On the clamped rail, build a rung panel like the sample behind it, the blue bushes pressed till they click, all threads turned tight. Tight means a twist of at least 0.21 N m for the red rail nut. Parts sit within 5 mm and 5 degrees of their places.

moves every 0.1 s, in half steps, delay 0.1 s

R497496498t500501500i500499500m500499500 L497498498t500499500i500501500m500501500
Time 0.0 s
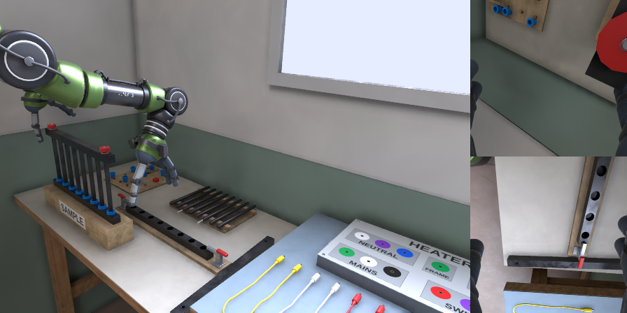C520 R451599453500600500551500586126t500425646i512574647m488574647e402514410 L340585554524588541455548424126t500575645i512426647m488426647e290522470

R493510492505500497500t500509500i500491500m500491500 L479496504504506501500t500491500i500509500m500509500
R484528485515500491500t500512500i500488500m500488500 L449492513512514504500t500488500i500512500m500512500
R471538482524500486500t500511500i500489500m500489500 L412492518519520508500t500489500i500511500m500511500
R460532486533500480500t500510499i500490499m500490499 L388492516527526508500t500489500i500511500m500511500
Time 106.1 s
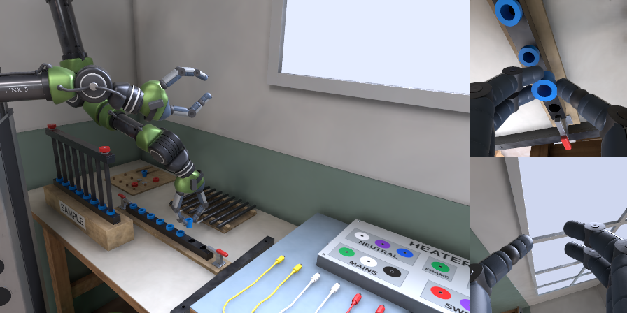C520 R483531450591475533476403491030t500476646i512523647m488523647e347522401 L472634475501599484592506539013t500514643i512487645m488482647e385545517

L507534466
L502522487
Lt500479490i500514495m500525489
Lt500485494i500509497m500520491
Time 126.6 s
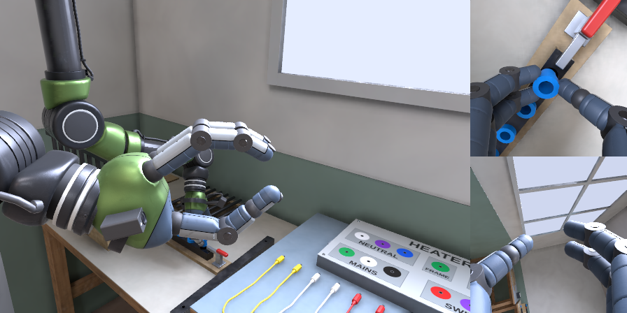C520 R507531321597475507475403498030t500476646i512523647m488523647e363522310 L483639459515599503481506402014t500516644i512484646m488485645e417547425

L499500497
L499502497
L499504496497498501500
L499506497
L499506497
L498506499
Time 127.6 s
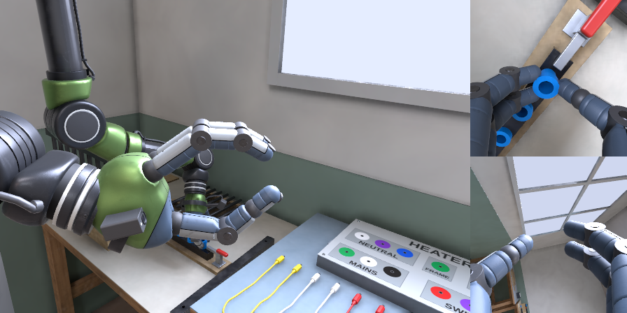C520 R507531321597475507475403498030t500476646i512523647m488523647e363522310 L482641459515599502482505402014t500516644i512484646m488485645e418547425

L496502501
L498502499501500504500
L503504499503500510500
L505506498503500516500
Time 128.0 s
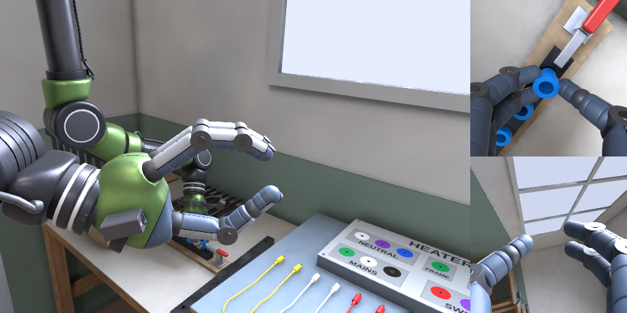C520 R507531321596475507475403498030t500476646i512523647m488523647e363522310 L482641459514599502482505402014t500516644i512484645m488485645e418547425

L507506498504500518500
L507504498504500518500
L504504499503500516500
L503502499501500511500
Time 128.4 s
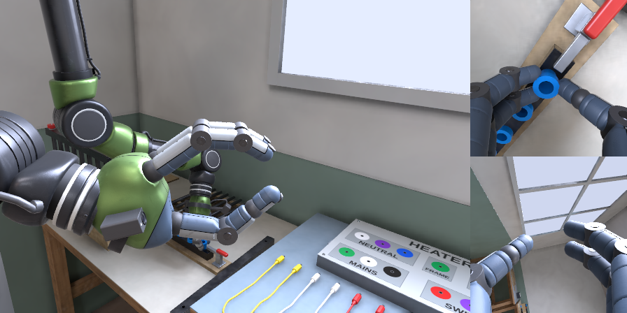C520 R507531321597475507475403498030t500476646i512523647m488523647e363522310 L483642459504600505482505402014t500516644i512484646m488485645e422547428

hold
hold
hold
Lt500488496i500513495m500510497
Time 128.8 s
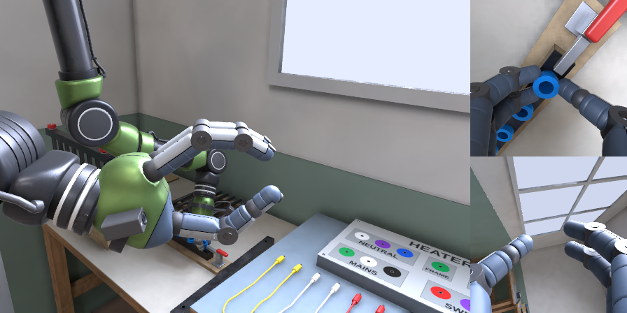C520 R507531321597475507475403498030t500476646i512523647m488523647e363522310 L483643459499600505481505402014t500516644i512484646m488485645e424547429

Lt500499500i500501500m500501500
Lt500501500i500499500m500499500
Lt500502500i500497500m500497500
Lt500502499i500497499m500497499
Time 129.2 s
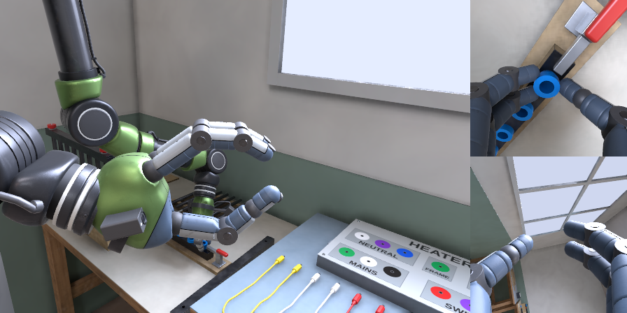C520 R507531321597475507475403498030t500476646i512523647m488523647e363522310 L483643459499600505481505402018t500518644i512483646m488483646e424547429

Li500498500
hold
Lt500502501i500498501m500497501
L501494498t500503501i500498500m500497501
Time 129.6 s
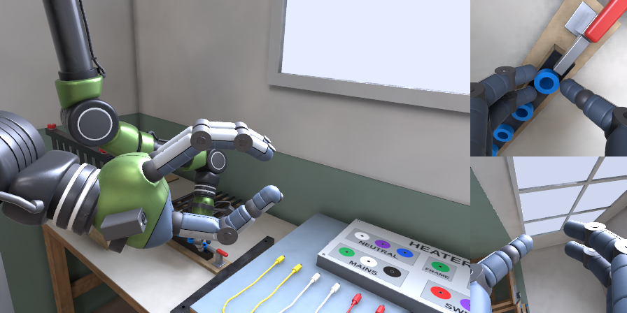C520 R507531321597475507475403498030t500476646i512523647m488523647e363522310 L483643459499600505481505402022t500520644i512480646m488481645e424547429

L499482497t500503501i500498500m500497501
L499476497500494500500i500498500
L500480494498480499500t500502501
L505488491498468499500
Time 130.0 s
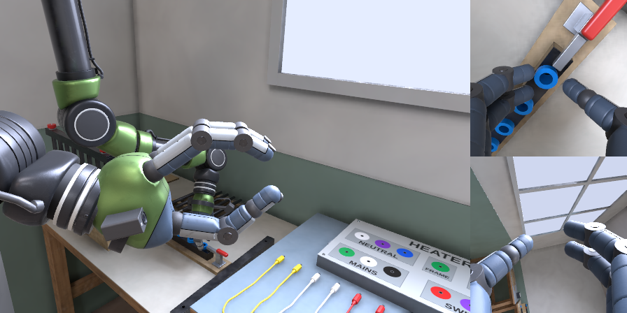C520 R507531321597475507475403498030t500476646i512523647m488523647e363522310 L483640459499600505484505401027t500523645i512478646m488478646e423547428

L506494489498462499500
L504498489496460499500m500499500
L503498491497460497500
L505498491497460497500
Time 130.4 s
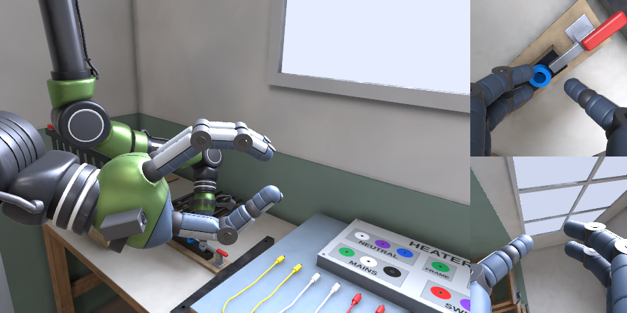C520 R507531321597475507475403498030t500476646i512523647m488523647e363522310 L484639457499600503507503400029t500524646i512478646m488478646e420547427

L503498491499460497500
L504500489498460499500
L504500489497460497500
L503504491497468497500
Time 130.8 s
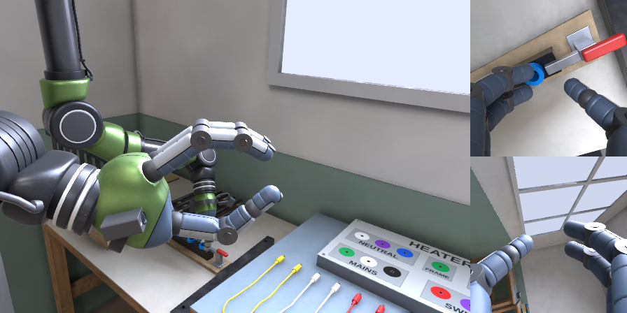C520 R507530321596475507475403498030t500476646i512523647m488523647e363522310 L485639455499600501532501405030t500524646i512478646m488477646e417547424

L500510494
L501516498500494500500
L500520500
L500520500
